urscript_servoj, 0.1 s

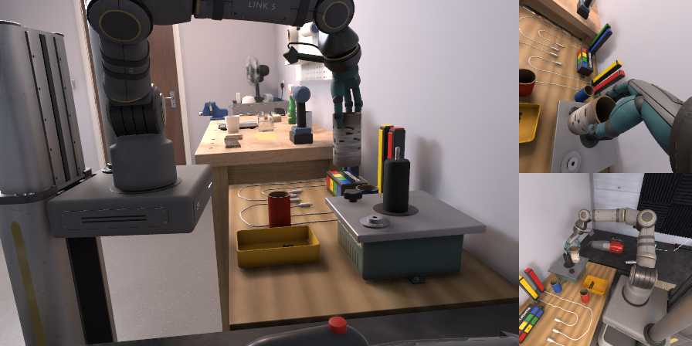R joints 81 51 88 98 -23 58 -53, 480 -45 285, 0 0 -100, 53 85 0, 47, tips 13 9 105, 18 69 105, 4 69 105. Torso joints 560. Base. Camera 334 -767 365, -4 97 -24, 100 2 -5
servoj([1.4058, 0.8885, 1.5443, 1.7104, -0.3951, 1.0190, -0.9248])
rq_move(107)
set_thumb([0.013, 0.009, 0.105])
set_index([0.018, 0.069, 0.105])
set_middle([0.004, 0.069, 0.105])
set_torso([0.560])
set_base([0.000, 0.000, 0.0000])

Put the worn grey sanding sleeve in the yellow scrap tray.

servoj([1.5842, 0.9223, 1.5688, 1.9916, -0.4284, 0.8840, -0.9703])
rq_move(153)
set_thumb([0.014, 0.026, 0.103])
set_index([0.018, 0.059, 0.104])
set_middle([0.004, 0.063, 0.104])
